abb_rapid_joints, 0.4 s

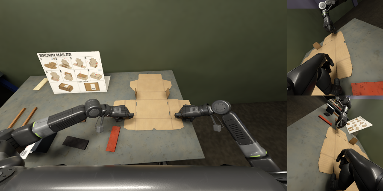R joints -4 44 -3 114 81 -77 -58, 321 -245 34, 2 10 -99, 25 96 10, 25, tips 16 19 107, 17 75 108, 6 43 74, -10 40 66, -22 39 60. L joints 33 56 -62 121 69 -44 -23, 319 114 34, 3 -10 -99, -27 96 -11, 26, tips 16 -19 107, 16 -76 108, 6 -44 74, -10 -40 66, -22 -39 60. Torso joints 314. Base. Head 0 52. Camera 78 0 617, 59 0 -80, 0 -100 0
T_ROB_R: MoveAbsJ [-3.7,44.4,-2.7,114.0,80.5,-76.5,-58.1], vmax, fine, tool0;
T_ROB_R: g_MoveTo 25.3;
T_ROB_R: Set_thumb [15.8,18.9,106.6];
T_ROB_R: Set_index [16.7,74.9,107.8];
T_ROB_R: Set_middle [6.3,43.4,74.2];
T_ROB_R: Set_ring [-9.9,39.9,66.0];
T_ROB_R: Set_little [-21.5,39.1,59.6];
T_ROB_L: MoveAbsJ [33.5,56.5,-62.3,121.2,68.7,-44.3,-23.1], vmax, fine, tool0;
T_ROB_L: g_MoveTo 26.0;
T_ROB_L: Set_thumb [15.9,-18.6,106.5];
T_ROB_L: Set_index [16.5,-75.5,108.0];
T_ROB_L: Set_middle [6.0,-43.5,74.2];
T_ROB_L: Set_ring [-9.9,-40.3,65.9];
T_ROB_L: Set_little [-21.7,-38.8,59.8];
Set_torso [314.4];
Set_base [0.0,0.0,0.0];
Set_head [0.0,52.0];

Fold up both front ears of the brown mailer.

T_ROB_R: MoveAbsJ [-4.6,41.6,-4.1,110.0,78.3,-75.0,-62.4], vmax, fine, tool0;
T_ROB_R: g_MoveTo 25.6;
T_ROB_R: Set_thumb [15.9,19.0,106.7];
T_ROB_R: Set_index [16.7,75.0,107.9];
T_ROB_R: Set_middle [6.3,43.5,73.9];
T_ROB_R: Set_ring [-9.9,40.1,65.7];
T_ROB_R: Set_little [-21.3,39.1,59.6];
T_ROB_L: MoveAbsJ [30.9,54.7,-63.8,117.3,66.7,-41.1,-25.2], vmax, fine, tool0;
T_ROB_L: g_MoveTo 25.8;
T_ROB_L: Set_thumb [16.0,-18.0,106.0];
T_ROB_L: Set_index [16.5,-75.6,108.1];
T_ROB_L: Set_middle [6.0,-43.5,74.3];
T_ROB_L: Set_ring [-9.9,-40.4,66.3];
T_ROB_L: Set_little [-21.0,-38.9,59.8];
Set_base [-0.1,-0.1,0.0];
Set_head [-0.1,51.9];
